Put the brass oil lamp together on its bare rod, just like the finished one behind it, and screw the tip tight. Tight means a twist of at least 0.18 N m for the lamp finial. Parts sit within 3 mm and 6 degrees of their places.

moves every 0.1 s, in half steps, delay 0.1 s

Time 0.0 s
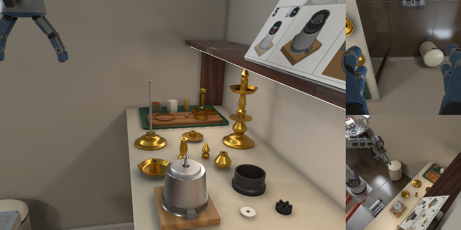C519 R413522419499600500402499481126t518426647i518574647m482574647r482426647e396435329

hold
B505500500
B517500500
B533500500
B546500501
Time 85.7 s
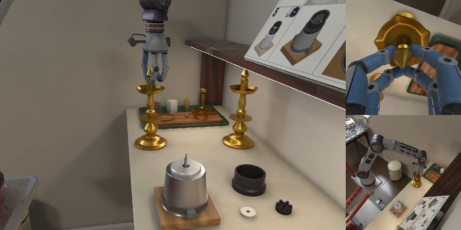C519 R485548478499600501471499596016t518484646i518516646m482504642r482495642e429451410

R501500482500614500500
R497500482500614500500
R493500482500612500500
R491500484498612500500
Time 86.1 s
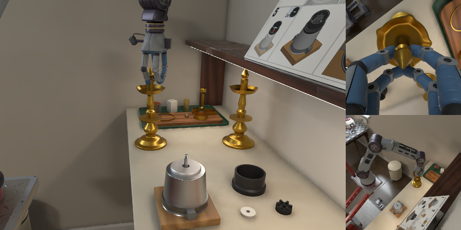C519 R485548474500600501544499590016t518484646i518516646m482504642r482495642e428450408

R487500487498614500500
R483500489500612500500
R484500493500604500500
R486500497500596500500
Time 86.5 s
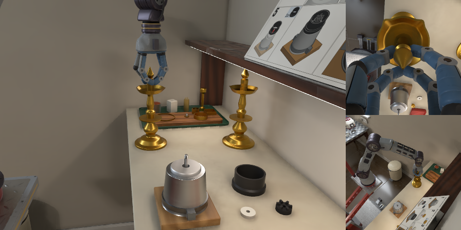C519 R482548472500600501596500528016t518484646i518516646m482504642r482495642e426448406

R486500499500588500500
R486500501500582500500
R488500503500576500500
R490500503500570500500
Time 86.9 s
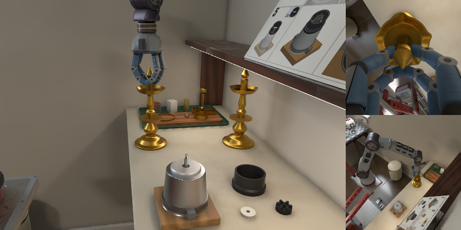C519 R479548472500600501593500464016t517484646i518516646m482504642r482495642e424447405

R490500505500564500500
R492500504500558502500
R494500504500552502500
R494502504500548500500
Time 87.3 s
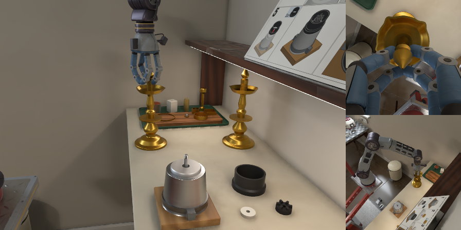C519 R478548473500600501565501424016t517484646i518516646m482504642r482495642e423447405

R494502504500542500500
R496500504500536500500
R496500504500530500500
R496502502500526500500t502532483i499457472
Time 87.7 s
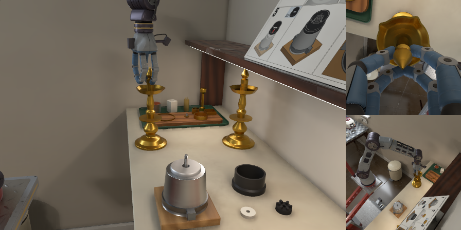C519 R477548474500600501544501410016t517484646i518516646m482504642r482495642e423447406

Ri498457472
Ri498457472
R500500500498502502500i498457472
Ri498457472
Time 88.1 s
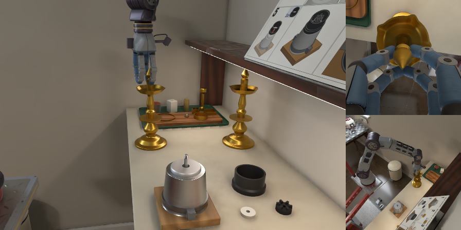C519 R477548474500600500536500407016t518484646i518516646m482504642r482495642e423447406

Ri498457472
R498502498500502500500i498457472
R498502500500514500500i498457472
R498500502500526500500i498457472
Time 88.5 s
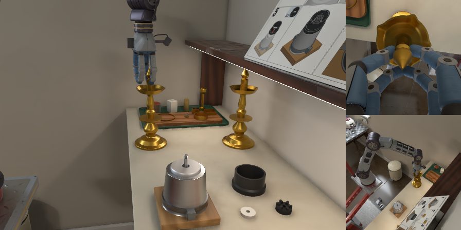C519 R477548474500600500534500406016t518484646i518516646m482504642r482495642e423447406

R498500504500532500500i498457472
R498502504500532500500i498457472
R498500504500532500500i498457472
R498500504500530500500i498457472
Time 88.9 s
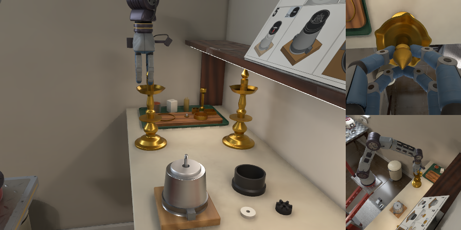C519 R476548475500600500513501401016t517483646i518516646m482504642r482495642e423447407

R498502502500520500500i498457472
Ri498457472
Ri498457472
Ri497457472
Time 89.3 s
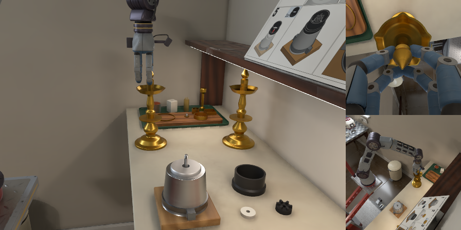C519 R476548476500600501502501400016t517483646i518516646m482504642r482495642e423447407

Ri497457472
Ri497457472
Ri497457472
Ri497457472
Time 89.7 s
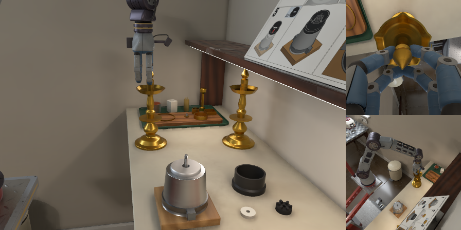C519 R476548476500600501502501400016t517483646i518516646m482504642r482495642e423447407

Ri497457472
Rt502526487i497464480m500475484r500525484
Rt501511496i499485494m500490495r500510495
Rt500499500i500500501m500500501r500500501
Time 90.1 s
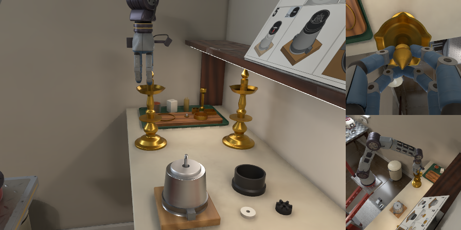C519 R476548476500600501502501400017t517483647i518516646m482505643r482495643e423447407

Ri500501500m500501500r500499500
hold
Rt500500499i500500499m500500499r500500499
R502498500t500498499i500502499m500502499r500498499
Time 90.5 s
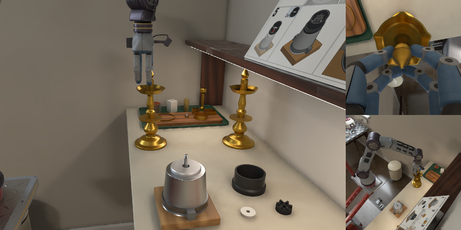C519 R476548476500600500502500400021t517481647i518518647m482507643r482493643e423447407

R502484500t500494500i500506500m500509501r500491501
R500468500t501490500i500510500m500516503r500485503
R498448500t501489500i500511500m500519503r500482503
R496434500t501490500i500511500m500518502r500482502
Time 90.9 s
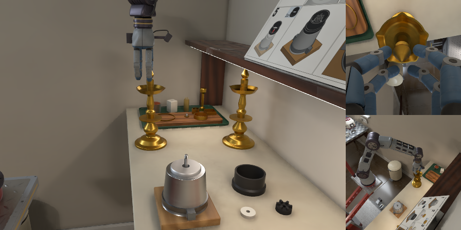C519 R476543476500600501502501400036t518473647i518525647m482517645r482483645e422447406

R484426497t501490500i500511500m500516501r500484501
R470430496m500512501r500488501
R458438494t500497500
R454450492m500504500r500496500
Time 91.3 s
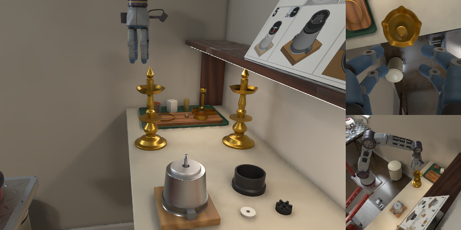C519 R472528475500600501502501400058t519462646i518536646m482535647r482465647e418444401

R462462492
R474476493i500501500
R486488497
R494496500500498500500
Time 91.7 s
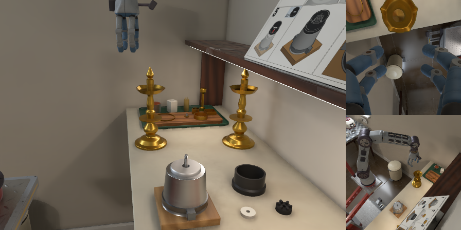C519 R464520473500600501502501400059t518462646i518537646m482538647r482462647e412441396

hold
hold
hold
hold
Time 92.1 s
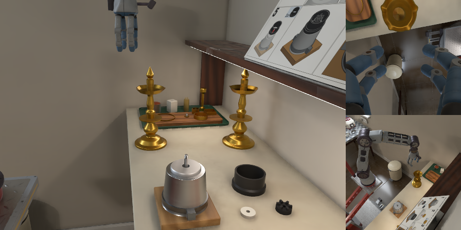C519 R464520474500600501502501400059t518462646i518538646m482538647r482462647e411441396

hold
hold
hold
hold
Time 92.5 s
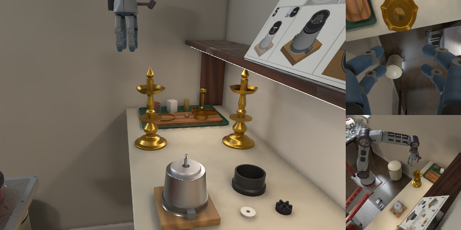C519 R464520474500600501502501400059t518462646i518538646m482538647r482462647e411441396

hold
hold
hold
hold
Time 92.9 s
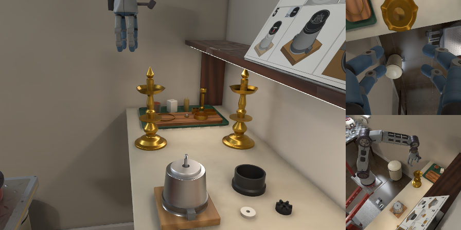C519 R464520474500600501502501400059t518462646i518538646m482538647r482462647e411441396

hold
hold
hold
hold
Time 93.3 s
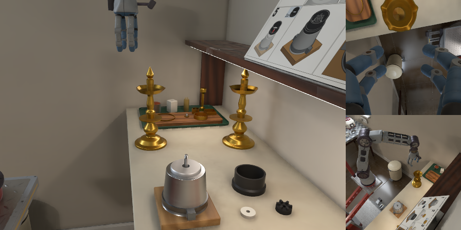C519 R464520474500600501502501400059t518462646i518538646m482538647r482462647e411441396

done
